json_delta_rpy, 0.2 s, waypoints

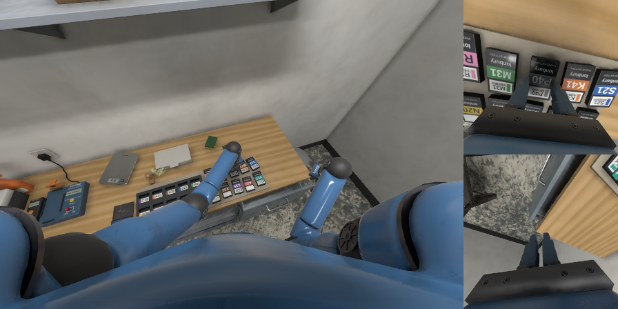R 381 -421 183, 25 -16 -96, 56 83 0, 13. L 518 -36 39, 0 0 -100, 29 -96 0, 45. Base. Camera 100 -4 869, 54 -3 -84, -6 -100 0

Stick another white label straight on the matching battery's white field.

{"right": {"position": {"x": 0.1, "y": 0.0, "z": 0.0}}, "left": {"position": {"x": -0.8, "y": 0.0, "z": 3.7}, "grip": 0.14}}
